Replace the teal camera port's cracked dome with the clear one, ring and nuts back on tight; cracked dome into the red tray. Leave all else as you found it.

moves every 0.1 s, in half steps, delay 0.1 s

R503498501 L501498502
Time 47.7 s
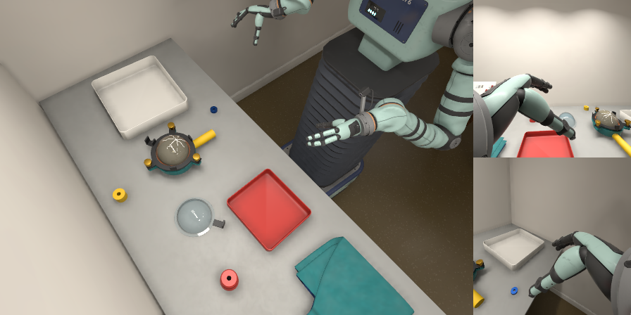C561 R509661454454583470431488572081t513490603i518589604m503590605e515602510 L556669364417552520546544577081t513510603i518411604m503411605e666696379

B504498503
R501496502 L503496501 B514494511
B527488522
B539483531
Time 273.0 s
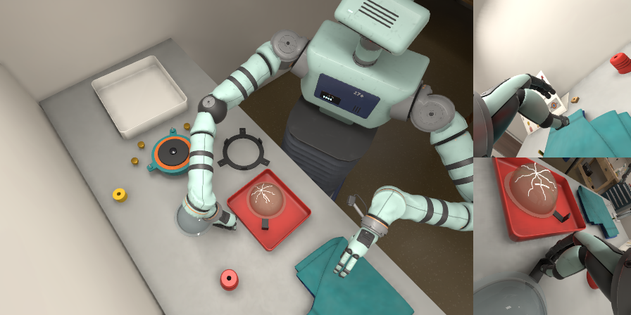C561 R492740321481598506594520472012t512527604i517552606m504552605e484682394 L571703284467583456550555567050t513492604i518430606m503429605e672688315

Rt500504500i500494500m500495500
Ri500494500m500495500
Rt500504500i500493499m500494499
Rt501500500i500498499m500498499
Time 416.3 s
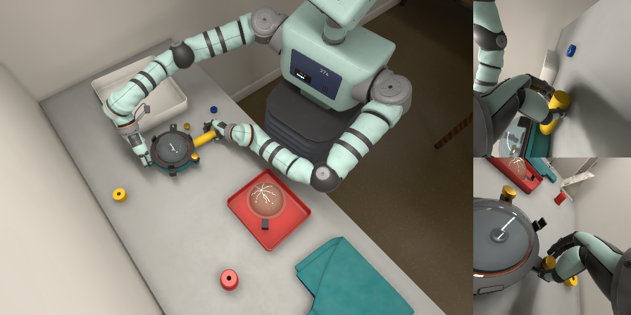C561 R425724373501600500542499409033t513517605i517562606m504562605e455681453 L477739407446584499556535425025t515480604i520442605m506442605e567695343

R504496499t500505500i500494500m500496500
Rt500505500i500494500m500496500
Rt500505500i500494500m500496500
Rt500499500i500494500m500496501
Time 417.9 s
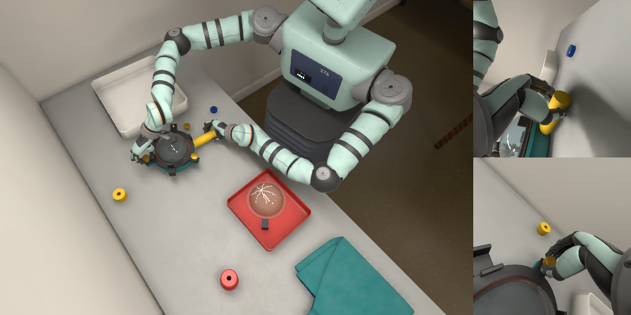C561 R425724372502600499410501457018t512525604i518554605m503557605e453674458 L477740407446584499556535425025t515480604i520442605m506442605e567695343

R503498501501608502500
R504496502503600501500
R507496503504562502500
R507496503504522502500
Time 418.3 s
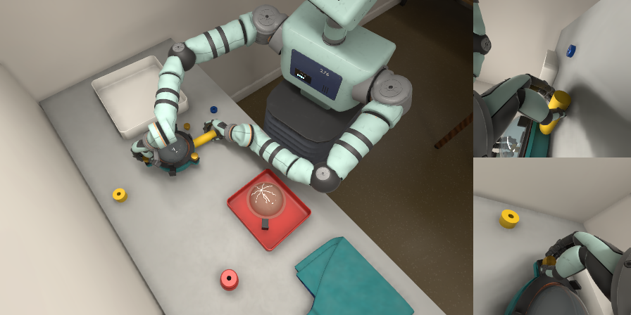C561 R425724372501600499406501534018t514525604i518554605m503557605e459673439 L477740407446584499556535425025t515480604i520442605m506442605e567695343

hold
R507496503500500500500
Rt500510497i499490497m500495498
R505498504500496500500t500504499i500497499m500498499
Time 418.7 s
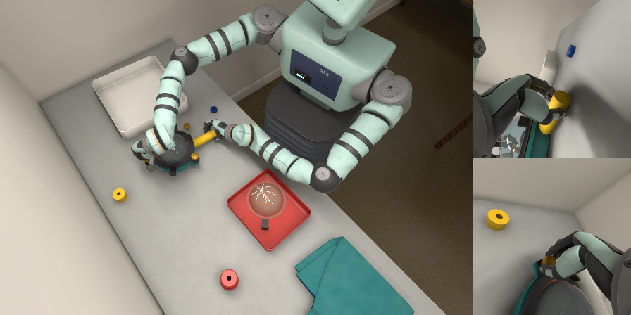C561 R425724372500600500410500543018t514525604i518554605m503557605e460673436 L477740407446584499556535425025t515480604i520442605m506442605e567695343

R505498504502486499500t500499500i500501500m500501500
R505498504502452499500t500499500i500501500m500502500e481500540
R504498502500414500500t499498500i500501500m500502500
R504496502499396498500t499498500i500501500m500503500
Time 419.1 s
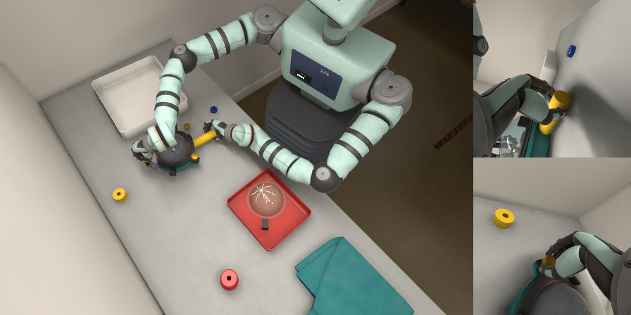C561 R425724373500600500404500527021t515523604i519557606m503558605e458673441 L477739407446584499556535425025t515480604i520442605m506442605e567695343

R504496502499394498500t499495500i500505500m500504500
R504496502500394500500t499494500i499505499m500503500
R503496501498392501500i499505499
R503496501497392499500t499497500i499502500
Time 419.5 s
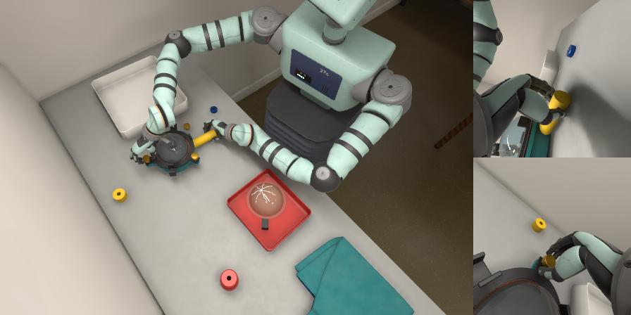C561 R426724373501600501413501451029t514519604i519561606m503562605e453675459 L477739407446584499556535425025t515480604i520442605m506442605e567695343

R501496502497392499500
R501494502497394499500i500499500
R501494502498394501500i500499500
R502496499500394500500
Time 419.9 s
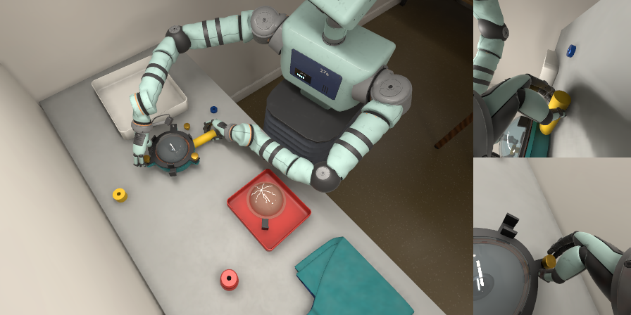C561 R426724373500600501475501403033t513517604i518563605m503562605e452677465 L477739407446584499556535425025t515480604i520442605m506442605e567695343

R503496498499400498500
R504496499496438498500
R506496501497478499500
hold
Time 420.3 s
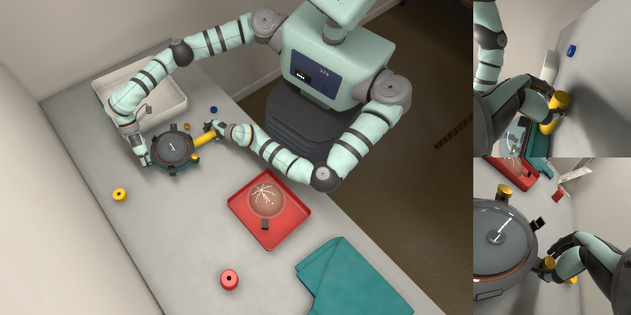C561 R425724373500600499540499408033t513517604i518562605m503562605e455681454 L477739407446584499556535425025t515480604i520442605m506442605e567695343

hold
Rt500502500i500497500m500497500
R502496499t500504500i500495500m500495500
R501496502i500495500
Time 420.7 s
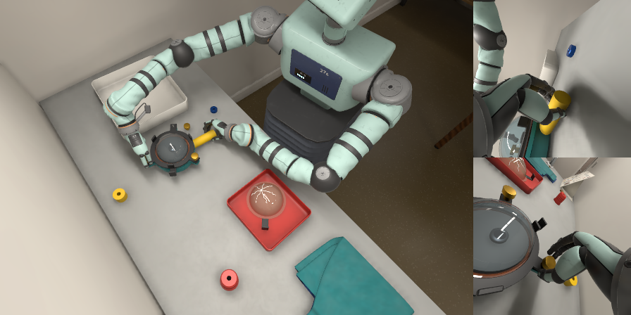C561 R426724373500600499542499409033t513517604i518562605m503562605e455681453 L477739407446584499556535425025t515480604i520442605m506442605e567695343

Rt499504500i500495500m500495500
Rt499503500i500495500m500495500
Rt500503500i500495500m501500500
R503498501t500503501i500500499m500501500
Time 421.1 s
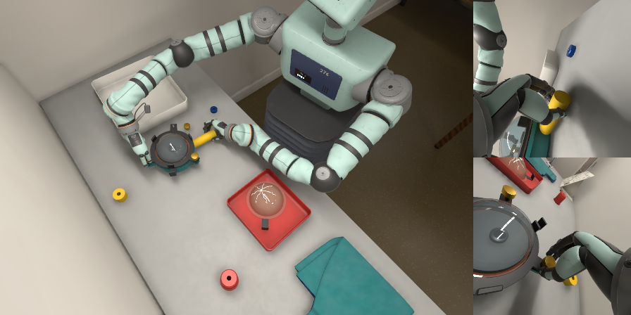C561 R425724374500600499542499409024t513521604i518557605m503557605e455681453 L477739407446584499556535425025t515480604i520442605m506442605e567695343

R503498501500508500500t500502500i500497499m500498499
R503498501503546501500t501508498i500493498m500495499
R503498501503586501500
R503496501500602500500t501509497i499493498e485468556
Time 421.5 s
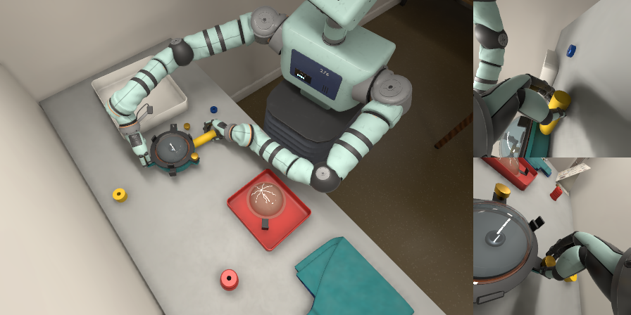C561 R425724373500600501527500404021t513522605i518555605m503556605e454681457 L477739407446584499556535425025t515480604i520442605m506442605e567695343

R503496501497606499500t501510497i499492498m500495498
R503498501498608501500t502512497i499491498
R503498501500608500500t502513496i499490497m500494498
R502496499500608500500i499489497m501493498
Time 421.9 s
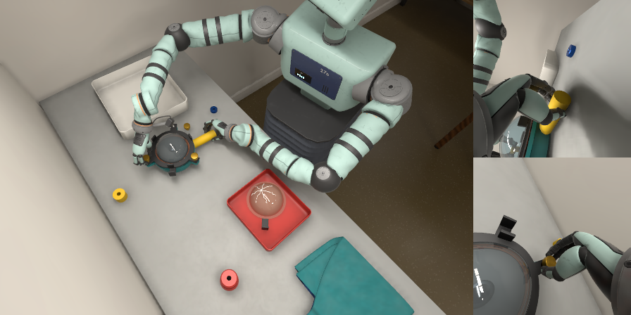C561 R426724373501600501460501408019t512524604i518554605m503556605e452674465 L477739407446584499556535425025t515480604i520442605m506442605e567695343

R502496499499608503500
R501496502501608502500
R501496502501608502500 Lt510448461i495537478m498523490
R503498501503608501500
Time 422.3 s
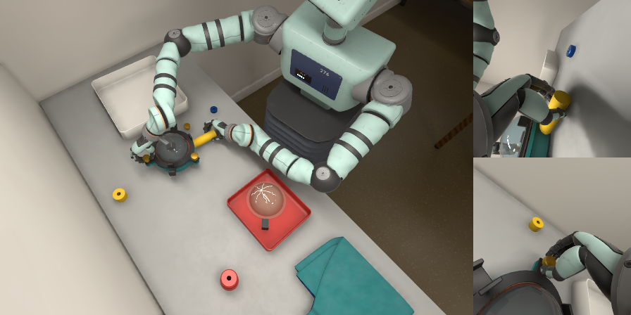C561 R425724373501600499403501476019t513524604i518554606m504556605e454672454 L477740407446584499556535425025t515480604i520442605m506442605e567695343

R504496502503600501500
R504496502504562502500 Lm501521491
R506496501502522503500
hold
